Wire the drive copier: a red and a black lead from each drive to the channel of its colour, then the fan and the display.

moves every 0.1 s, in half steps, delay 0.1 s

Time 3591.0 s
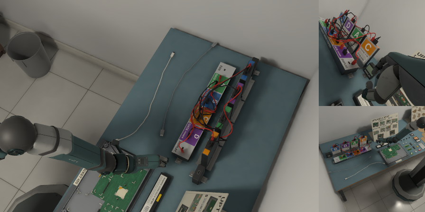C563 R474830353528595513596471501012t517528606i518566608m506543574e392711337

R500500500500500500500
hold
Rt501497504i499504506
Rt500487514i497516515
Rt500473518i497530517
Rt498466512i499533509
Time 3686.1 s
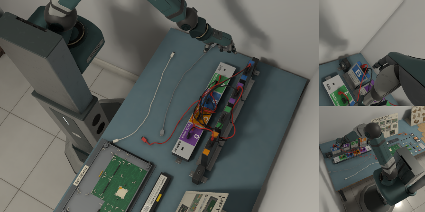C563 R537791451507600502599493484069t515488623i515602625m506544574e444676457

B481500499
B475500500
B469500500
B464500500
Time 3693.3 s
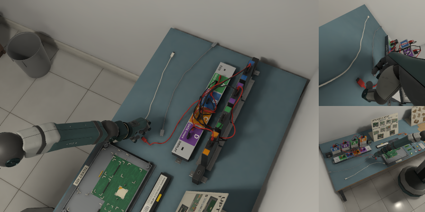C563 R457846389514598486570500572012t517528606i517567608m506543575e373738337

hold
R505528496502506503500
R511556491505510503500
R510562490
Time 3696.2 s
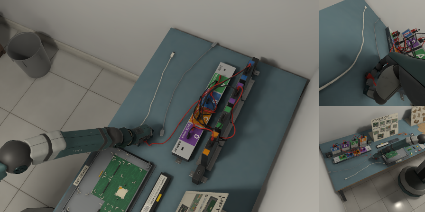C563 R458858387506600493580499559002t518533606i518559608m506544567e374751336

R500500497519530511500
R500500497519530511500
R500502497519528508500
R500502497519528508500t499501499i501496498
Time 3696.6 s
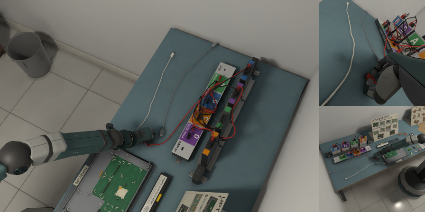C563 R458857387498600507592499540002t518534606i518559608m506544567e374750335

R499504496521528507500
R500504497521528507500
R499504496522528505500
R500502497524528504500
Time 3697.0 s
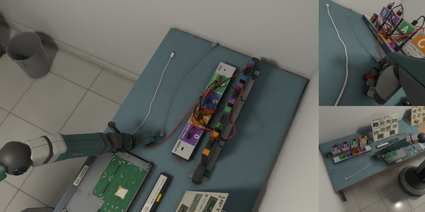C563 R458858387496597523598500520002t518534606i519559608m506544567e375749334

R499502498525528503500
R499504498524526501500
R498504497526524500500
R498504497527524499500
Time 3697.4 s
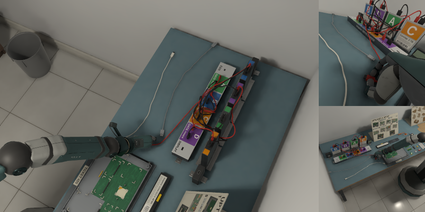C563 R458858388500591540600500500002t517534606i519559608m506544567e375748334

R498504497527524499500
R498504497529522498500
R498504497529520495500
R498504497528518496500
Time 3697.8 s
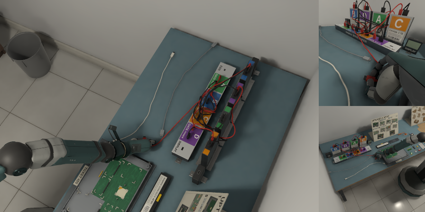C563 R458857388510581558599500483002t517534606i519559608m506544567e375749334

R498504497519512498500
hold
hold
Rt501503499i501495498
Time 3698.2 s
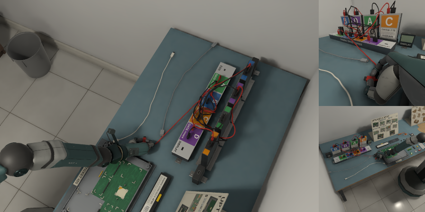C563 R458857388516574565597500476002t517534606i519559608m506544567e375750334

Rt501507497i501491496
Rt501511495i502488493m500501498
hold
Rm500500497
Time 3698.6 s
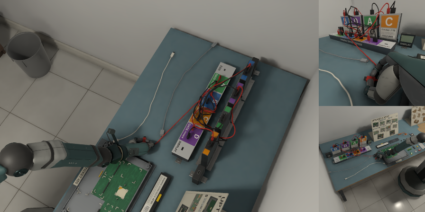C563 R458857388516574565597500476002t517534606i518558608m506544566e375750334

Ri503487493m500500497
hold
hold
hold
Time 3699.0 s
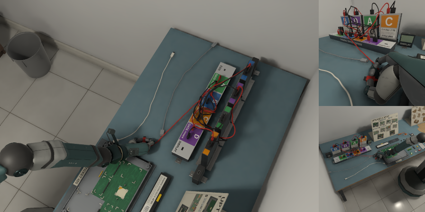C563 R458857388516574565597500476002t517534606i526556608m506545563e375750334

Rt501512494i494490494
R500502500
R499496498
R499490498t503513494i503486492
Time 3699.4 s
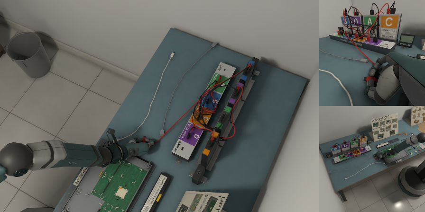C563 R458857388516574565597500476002t516534607i518558609m506545563e375749334

R500482500
R500478500
R500480500
R500482500
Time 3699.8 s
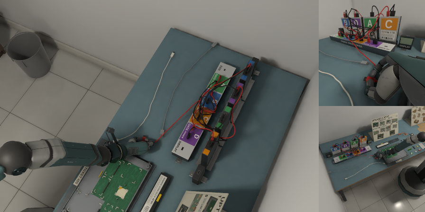C563 R458853388516574565597500476002t517533607i518557609m506544563e375745334

hold
R500496500
hold
hold
R501490502489490493500
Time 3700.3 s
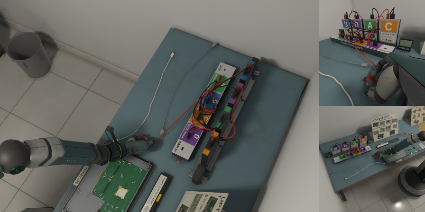C563 R458852388516574565597500476002t517533607i518557609m506544563e375744334

R504480505479482489500
R505474506473478485500
R503474508473476485500
R503476508473476485500
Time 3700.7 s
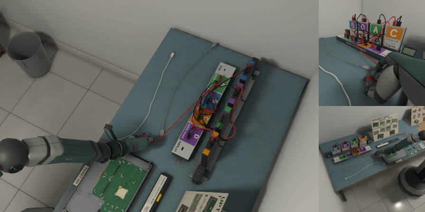C563 R459848388514582555599489490002t517533607i518557609m506544563e375739334

R503476508474478487500
R503476508474478487500
R503474508476478486500
R503476508475478484500
